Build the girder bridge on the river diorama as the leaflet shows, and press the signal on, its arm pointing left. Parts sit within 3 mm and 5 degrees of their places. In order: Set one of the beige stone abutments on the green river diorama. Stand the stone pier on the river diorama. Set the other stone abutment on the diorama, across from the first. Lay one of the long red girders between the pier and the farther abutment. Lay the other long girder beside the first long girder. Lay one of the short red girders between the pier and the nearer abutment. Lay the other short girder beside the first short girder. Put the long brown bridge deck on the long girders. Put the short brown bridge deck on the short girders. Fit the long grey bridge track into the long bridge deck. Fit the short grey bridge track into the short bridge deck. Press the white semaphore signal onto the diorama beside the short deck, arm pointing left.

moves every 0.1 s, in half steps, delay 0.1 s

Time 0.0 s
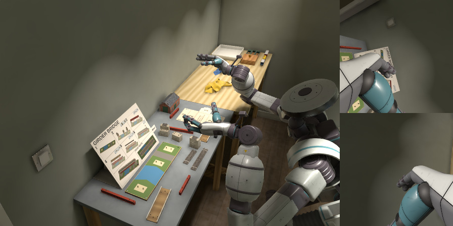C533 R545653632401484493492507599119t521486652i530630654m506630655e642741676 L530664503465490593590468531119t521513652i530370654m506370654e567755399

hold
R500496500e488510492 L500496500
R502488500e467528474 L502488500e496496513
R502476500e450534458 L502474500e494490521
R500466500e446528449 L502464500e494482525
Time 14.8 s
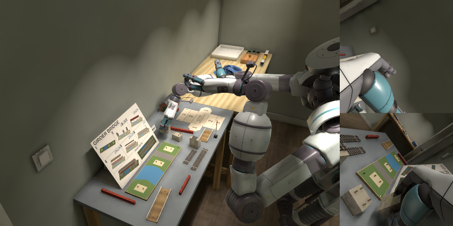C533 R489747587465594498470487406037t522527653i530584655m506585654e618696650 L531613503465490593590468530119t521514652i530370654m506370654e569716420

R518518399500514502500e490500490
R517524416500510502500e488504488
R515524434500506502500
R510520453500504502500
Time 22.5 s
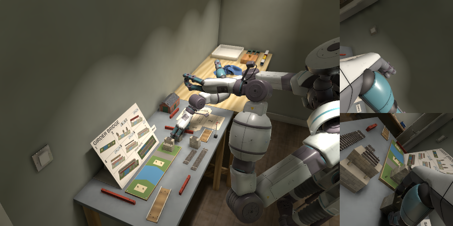C533 R508763586466594506444485419032t522531653i530583654m506584654e635699662 L530613503465490593590468530119t521514652i530370654m506370654e569716420

R500482500
R500468500
R500462500
R500470500
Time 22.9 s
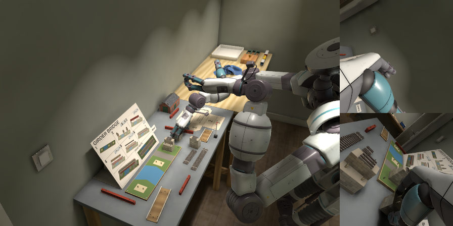C533 R508760586466594506444485419031t521531653i529583654m505584654e635698663 L530613503465490593590468530119t521514652i530370654m506370654e569716420

R500484500
hold
hold
R500482498
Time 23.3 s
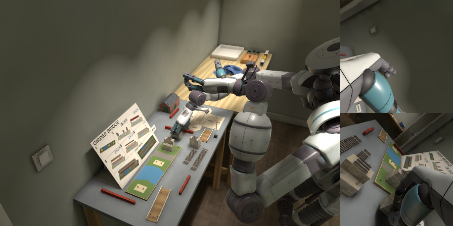C533 R508756586466594506444485419031t521531653i529583654m505584654e635696663 L530613503465490593590468530119t521514652i530370654m506370654e569716420

R499460492
R490432477500498500500
R480422457500496500500e463468486
R467426433500494500500e444470472
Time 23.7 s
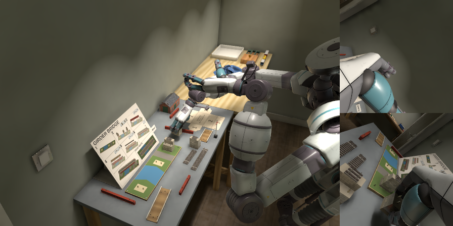C533 R507747584466594506445485418031t521531653i529583654m505584654e634694663 L531613503465490593590468530119t521514652i530370654m506370654e569716420

R458442414500492498500e431478456
R451462399500490498500e422490441
R448480396502490500500e421496433
R450500393502490502500e424506428
